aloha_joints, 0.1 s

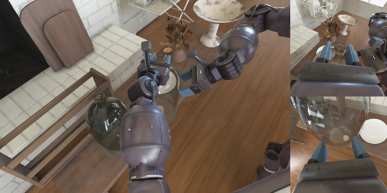R joints 106 43 -72 120 19 -76 -106, 692 79 278, 68 39 -62, 49 -87 -1, 71. L joints 79 70 -31 108 -56 28 -52, 774 118 389, 32 -93 -16, -95 -32 1, 42. Torso joints 37. Camera 482 526 839, 42 -44 -79, -78 -62 -6
[1.371, 1.218, -0.548, 1.893, -0.985, 0.489, -0.902, 0.45, 1.851, 0.749, -1.264, 2.088, 0.326, -1.328, -1.843, 0.75, 0.037]

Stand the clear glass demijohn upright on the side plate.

[1.507, 1.110, -0.647, 1.788, -1.028, 0.495, -0.857, 0.34, 1.835, 0.855, -1.242, 2.075, 0.357, -1.239, -1.871, 0.75, 0.037]
